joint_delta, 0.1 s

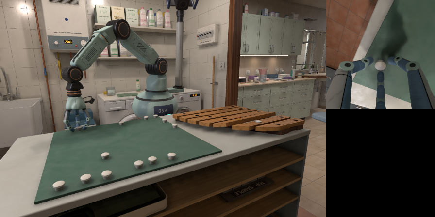R joints 64 51 82 5 44 -68, 250 -536 27, 0 -1 -100, 100 0 0, 39, tips 0 -28 147, 23 14 146, -24 14 147. Torso joints 317. Base. Camera 1203 -534 294, -88 42 -21, 43 90 -3

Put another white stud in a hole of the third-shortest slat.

R500500500500500500494t500506500i496498500m504497500 B500500500
